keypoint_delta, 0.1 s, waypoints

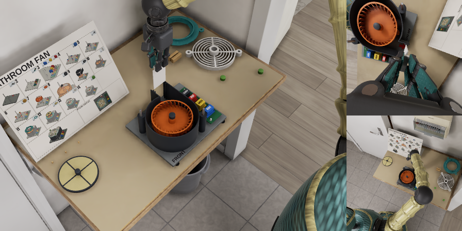R -47 921 901, -1 100 0, -72 0 70, 13. Base. Camera 2008, 0 80 60, 100 0 0

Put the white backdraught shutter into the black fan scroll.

R498508500491500509509500491 B500500499
